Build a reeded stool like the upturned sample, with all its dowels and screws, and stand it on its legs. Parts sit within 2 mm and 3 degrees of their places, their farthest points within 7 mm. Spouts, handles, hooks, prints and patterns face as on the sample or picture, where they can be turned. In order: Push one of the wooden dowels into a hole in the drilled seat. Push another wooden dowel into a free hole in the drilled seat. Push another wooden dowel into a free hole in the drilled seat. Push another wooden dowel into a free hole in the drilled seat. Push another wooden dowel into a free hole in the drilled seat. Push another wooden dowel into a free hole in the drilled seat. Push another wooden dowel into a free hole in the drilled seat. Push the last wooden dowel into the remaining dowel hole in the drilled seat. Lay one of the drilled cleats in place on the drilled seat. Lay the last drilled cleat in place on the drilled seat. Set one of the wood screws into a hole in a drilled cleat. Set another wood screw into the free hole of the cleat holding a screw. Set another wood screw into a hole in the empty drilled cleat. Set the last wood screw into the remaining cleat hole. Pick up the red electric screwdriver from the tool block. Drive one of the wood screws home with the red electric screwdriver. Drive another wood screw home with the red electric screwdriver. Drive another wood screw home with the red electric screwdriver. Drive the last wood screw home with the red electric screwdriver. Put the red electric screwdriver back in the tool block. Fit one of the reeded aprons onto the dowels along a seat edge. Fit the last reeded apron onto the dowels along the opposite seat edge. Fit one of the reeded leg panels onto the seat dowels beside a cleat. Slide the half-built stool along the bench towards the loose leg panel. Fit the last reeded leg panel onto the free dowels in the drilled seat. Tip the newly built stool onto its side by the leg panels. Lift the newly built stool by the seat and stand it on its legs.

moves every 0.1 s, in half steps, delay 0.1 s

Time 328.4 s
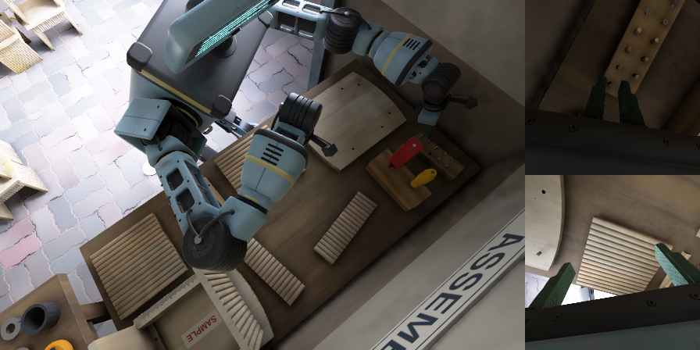C570 R511674324500600500464500407110e469630262 L625706357528594480443500418018e550654417

L500534500
L500538500
L500528500
L500516500
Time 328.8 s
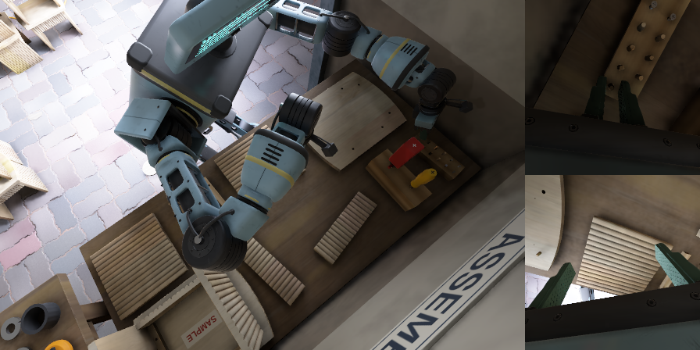C570 R511674324500600500464500407110e469630262 L625712357528594480443500418018e549657416

hold
hold
L500500500501500502482
hold
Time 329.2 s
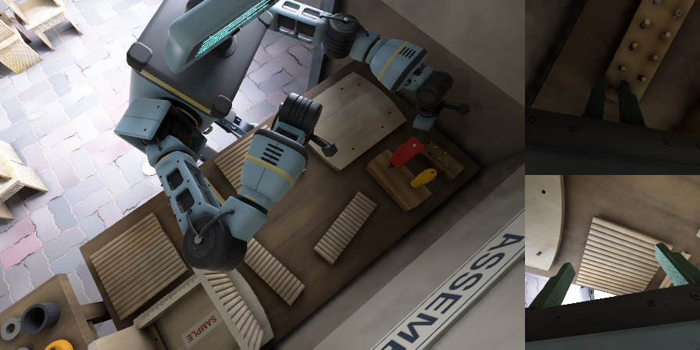C570 R511674324500600500464500407110e469630262 L625713357528594480443500418018e549658415

hold
hold
L500500500
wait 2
L500478500
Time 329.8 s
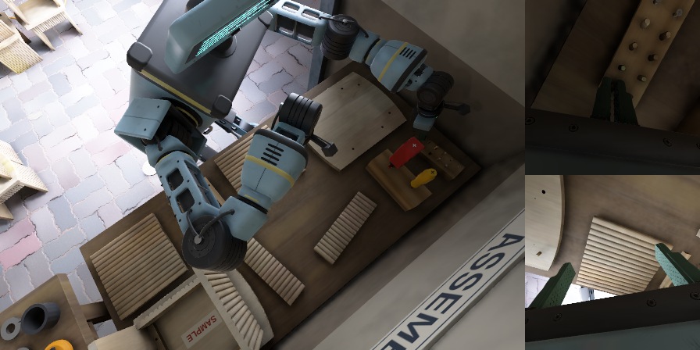C570 R511674324500600500464500407110e469630262 L625713357527594481443500418006e548657414

L497456502
L481450508500498503500
L465458517499494506500e529474573
L448468527500490510500
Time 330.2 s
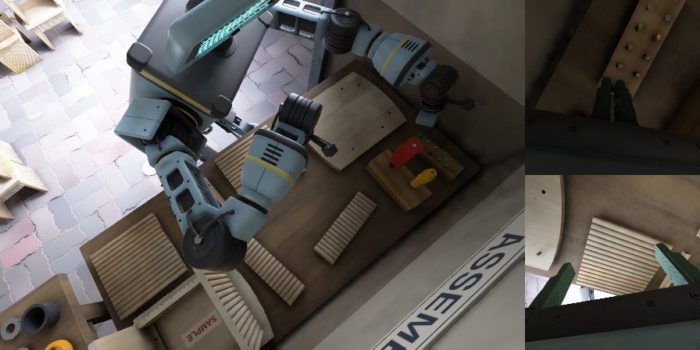C570 R511674324500600500464500407110e469630262 L622705358527594481444499417006e552653424

L426476535502488516500
L413476537503486518500
L403476532505482518500
L395478528509478520500e504478544
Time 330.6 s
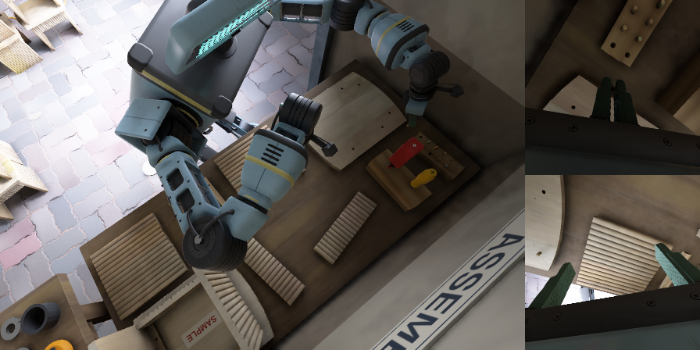C570 R511674324500600500464500407110e469630262 L606699366519597485453496412006e556650441

L388482522512476521500e500478532
L387488516515474518500e498482518
L386494512515470514500e501490504
L389502512514470510500e501494504
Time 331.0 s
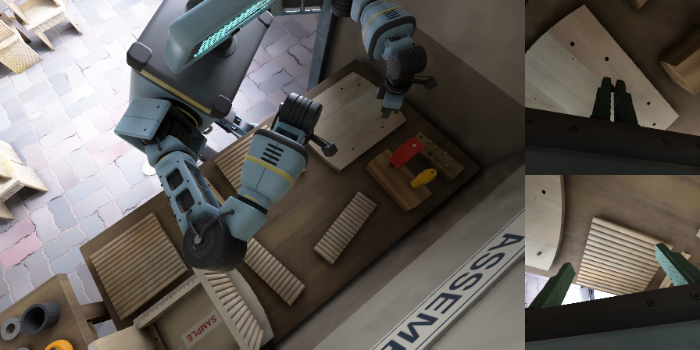C570 R511674324500600500464500407110e469630262 L583696370509600497471500404006e556646446

L392510520512470504500e500492510
L395514528509470496500
L400520536504472488500
L409526544501474484500
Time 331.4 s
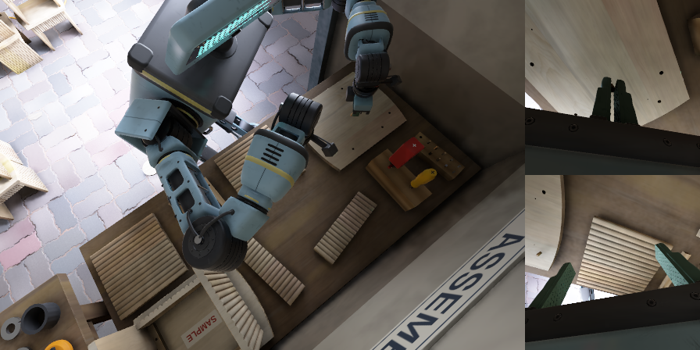C570 R511674324500600500464500407110e469630262 L560698375511599506493507400006e556645450

L421526548499478481500
L431524548496480481500
L440522547495484482500e498498521
L449520546496486483500e499500516
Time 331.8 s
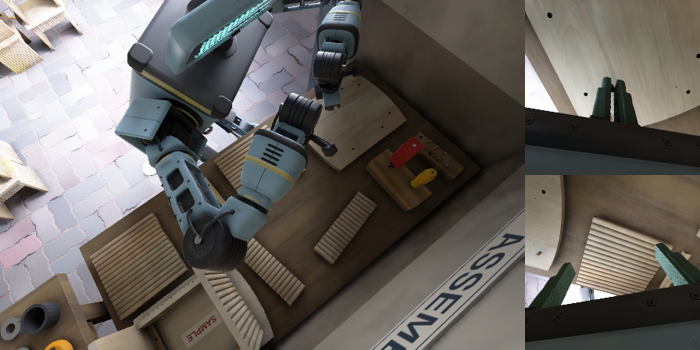C570 R511674324500600500464500407110e469630262 L543703386524597506510504401006e556646456

L459516536497488485500
L471512525498492490500
L486504512
hold
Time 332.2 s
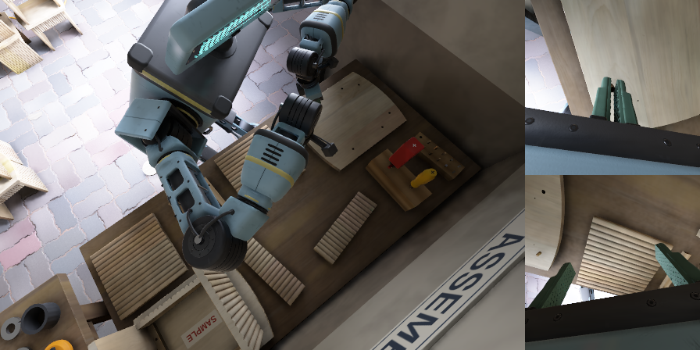C570 R511674324500600500464500407110e469630262 L536706393534594506517500401006e556647457

L500500500
hold
L500504500
L500512500
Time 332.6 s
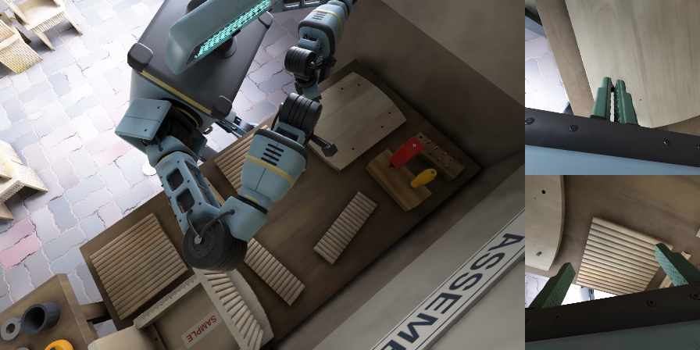C570 R511674324500600500464500407110e469630262 L536706393533594506517500402006e556647457

L500518500500498500500
L500518500
L500516500
L500516500
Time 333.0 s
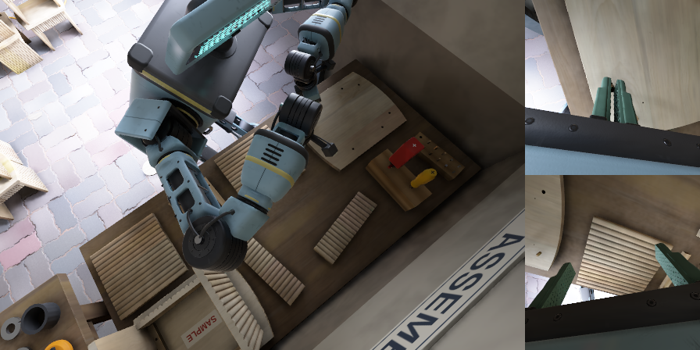C570 R511674324500600500464500407110e469630262 L536710393533594506518500402006e556649457

L500516500
L500514500
L500510500
L500506500
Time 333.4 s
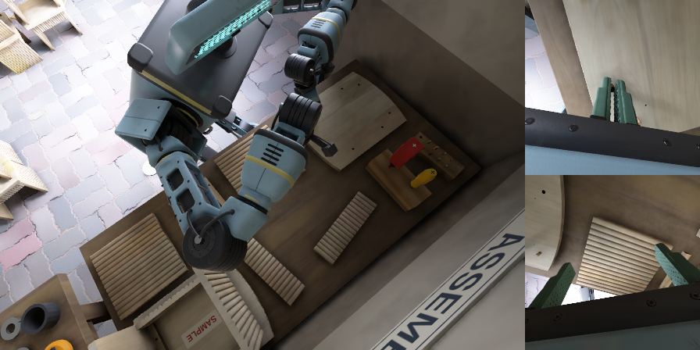C570 R511674324500600500464500407110e469630262 L536712393534594506518500402006e556651456

hold
hold
L500498500
L500492500
L499492498
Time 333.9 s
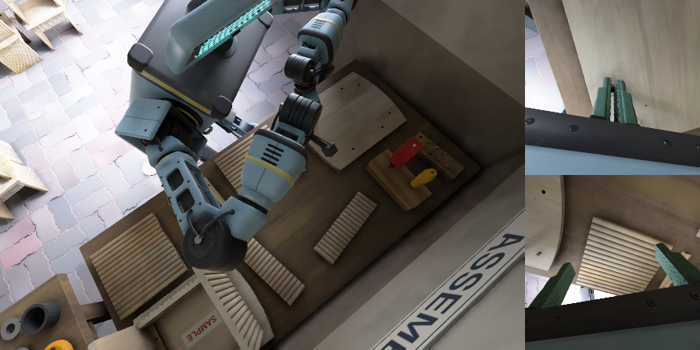C570 R511674324500600500464500407110e469630262 L536712393533594506518500402006e556651456

L499494496
L499502496
L500508497
L500512500
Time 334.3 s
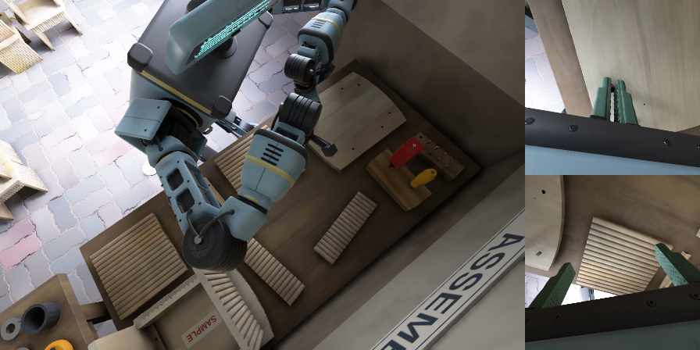C570 R511674324500600500464500407110e469630262 L536712393533594507518500402006e556651456

L500514500
L500516500
hold
hold
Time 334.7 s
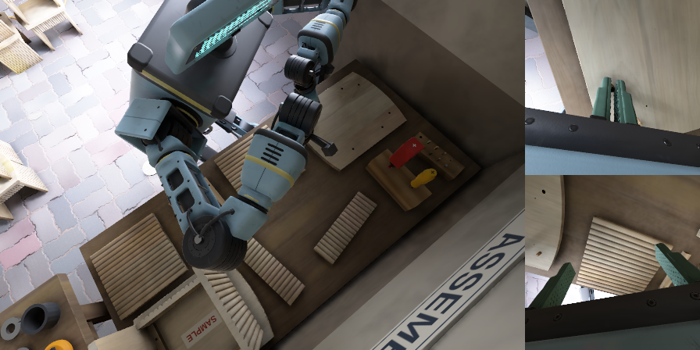C570 R511674324500600500464500407110e469630262 L536713393534594507518500402006e556652456

L500500497e500492500
L499494496
L499492496
L501492494
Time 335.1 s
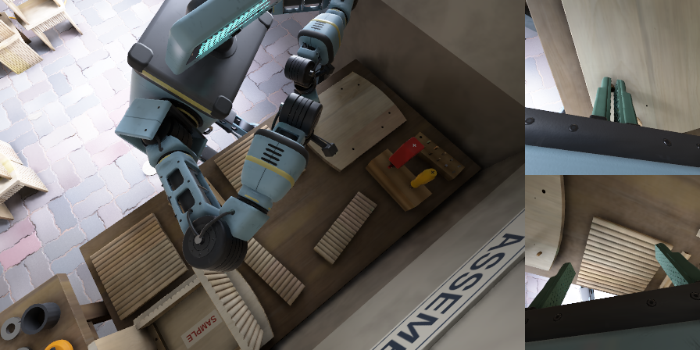C570 R511674324500600500464500407110e469630262 L535713393533594507518500402006e556651455

L500498497
L500504497
L502508499
L502510499
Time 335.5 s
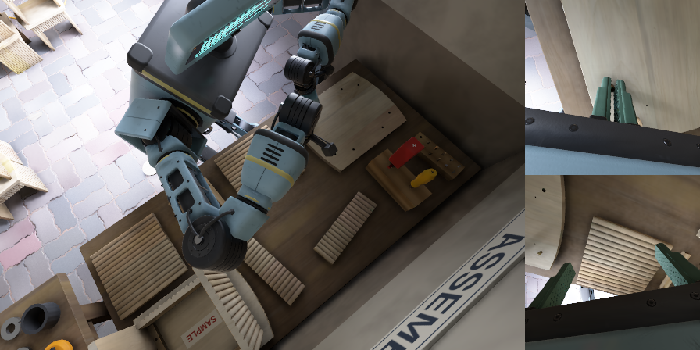C570 R511674324500600500464500407110e469630262 L535713392533594506518500402006e556651455

L502512499
hold
hold
hold
L500502500
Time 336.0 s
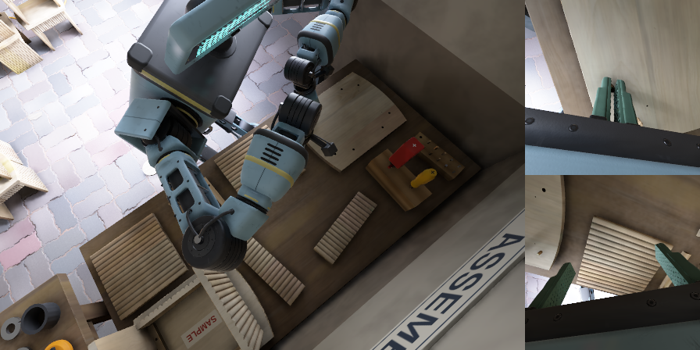C570 R511674324500600500464500407110e469630262 L535714392534594506518500402006e556651455

L500496500
hold
hold
L500498500500500500510
L500500500500500500507
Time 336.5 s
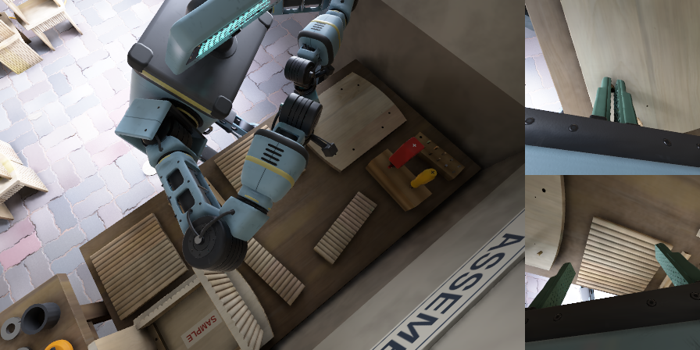C570 R511674324500600500464500407110e469630262 L536714392533594506518500402006e556651455

L500494500
L500486500
L500482500
L500484500
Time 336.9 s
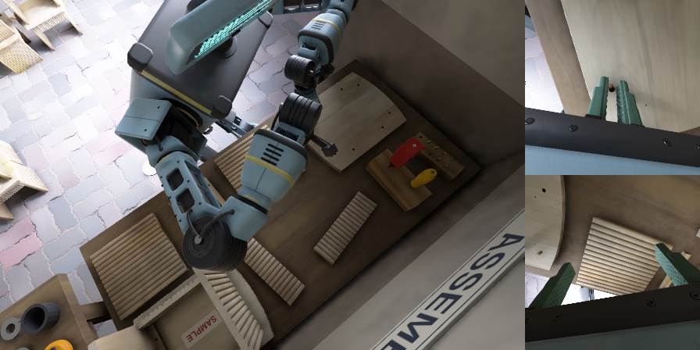C570 R511674324500600500464500407110e469630262 L536711392533594506518500402013e556650455

hold
hold
L500500500500500500487
hold
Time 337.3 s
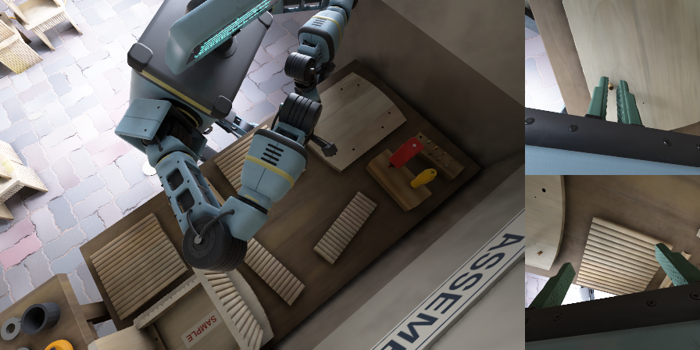C570 R511674324500600500464500407110e469630262 L536710392533594506518500402013e556649456

hold
hold
L500502500
L500510500
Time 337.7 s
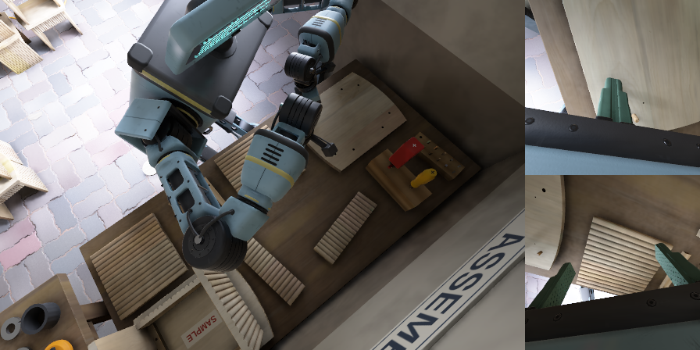C570 R511674324500600500464500407110e469630262 L536710392533594506518500402000e556650456

L500520500
L500528500
L500534500
L500538500
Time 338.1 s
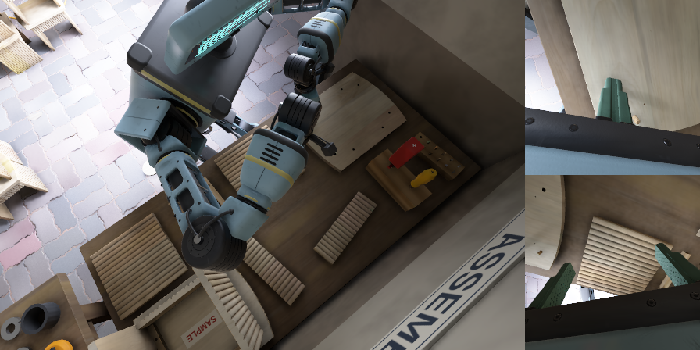C570 R511674324500600500464500407110e469630262 L536711392534594506518500402000e556651455

L500544500e499518496
L500546500
hold
hold
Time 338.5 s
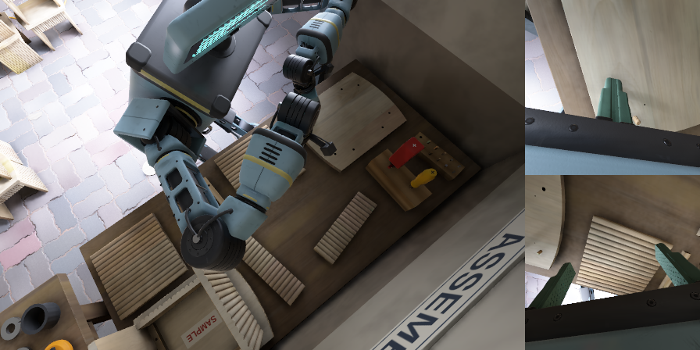C570 R511674324500600500464500407110e469630262 L536711392536593506518499402000e556650455

hold
L500524503
L497502502
L491478494
L483454480
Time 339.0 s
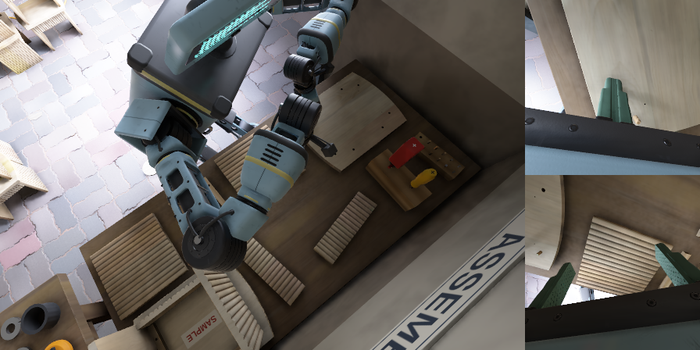C570 R511674324500600500464500407110e469630262 L535711392534594507518500402000e556649454

L479456471
L480472472
L489488484
hold
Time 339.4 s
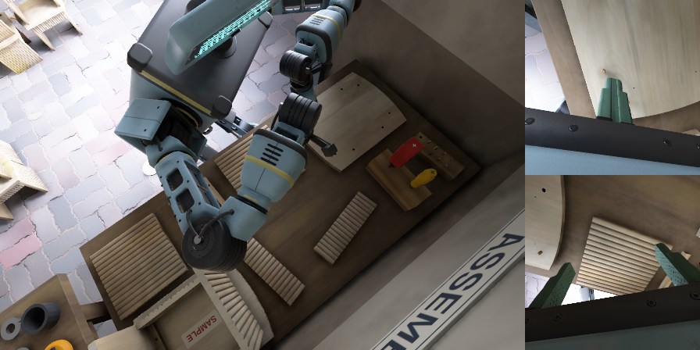C570 R511674324500600500464500407110e469630262 L531703387534594506518500402000e556646447

hold
hold
hold
B500496497
B499489491
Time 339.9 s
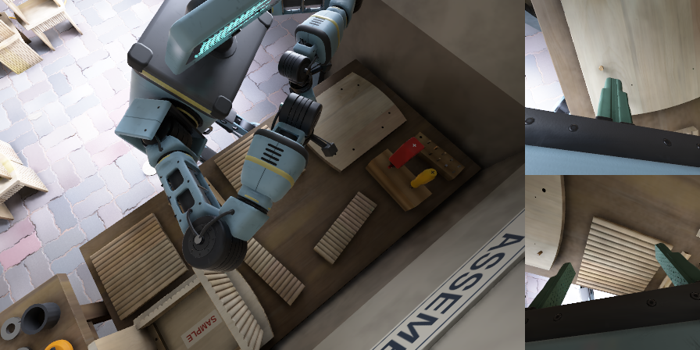C570 R511674324500600499464499407110e468630261 L531703386533594506518500402000e556646446

B499480484
B499474479
L499500496 B499470477
B499469476
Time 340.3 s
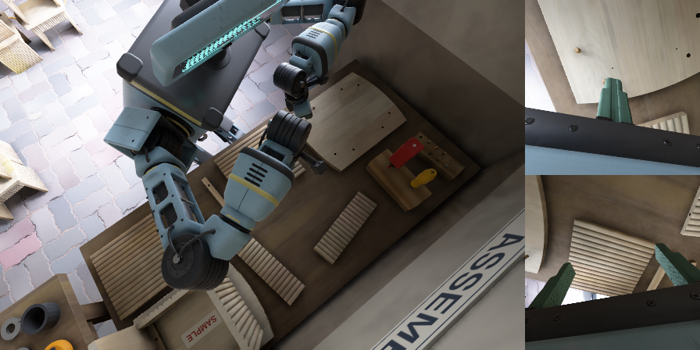C570 R502674309500600500458500409110e456630250 L526703371534594504512500401000e554646430

B499471477
B499475479
B499480484
B500488490
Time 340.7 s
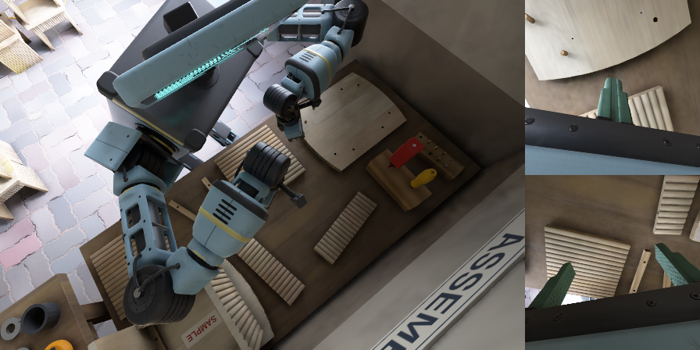C570 R492674294500600500453500412110e442630238 L519703354534594502506500400000e551646412

B500496496
hold
hold
hold
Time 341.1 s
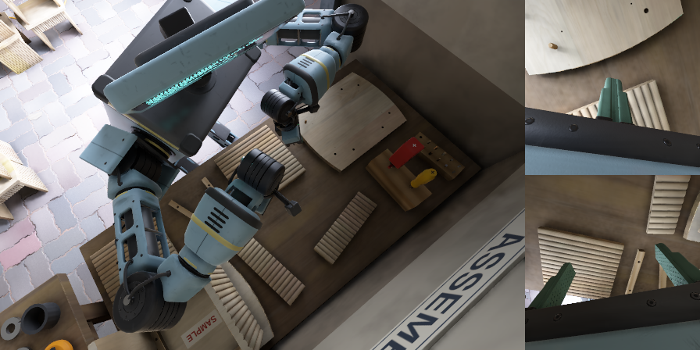C570 R491674294500600500452500412110e441630237 L519703353534594502505500400000e551646410

hold
L525496497499502496518
L553492495499502488500
L579488494498504484500
